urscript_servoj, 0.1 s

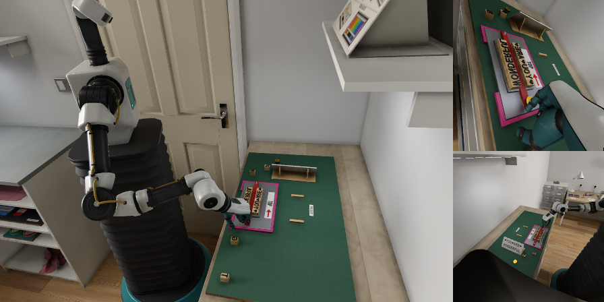R joints -7 44 107 52 -59 -16, 412 -374 49, 1 -1 -100, 90 43 1, 18, tips 15 24 124, 15 68 125, 7 44 69, -10 41 62, -22 40 56. Torso joints 459. Base. Camera 355 -1086 789, 5 85 -52, 99 -11 -9
servoj([-0.1305, 0.7631, 1.8706, 0.9128, -1.0257, -0.2765])
rq_move(208)
set_thumb([0.015, 0.024, 0.124])
set_index([0.015, 0.068, 0.125])
set_middle([0.007, 0.044, 0.069])
set_ring([-0.010, 0.041, 0.062])
set_little([-0.022, 0.040, 0.056])
set_torso([0.459])
set_base([0.000, 0.000, 0.0000])

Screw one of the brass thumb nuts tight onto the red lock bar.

servoj([-0.1157, 0.7755, 1.8822, 0.9269, -1.0447, -0.2708])
rq_move(190)
set_thumb([0.015, 0.022, 0.124])
set_index([0.015, 0.079, 0.126])
set_middle([0.006, 0.044, 0.072])
set_ring([-0.010, 0.041, 0.064])
set_little([-0.021, 0.040, 0.058])
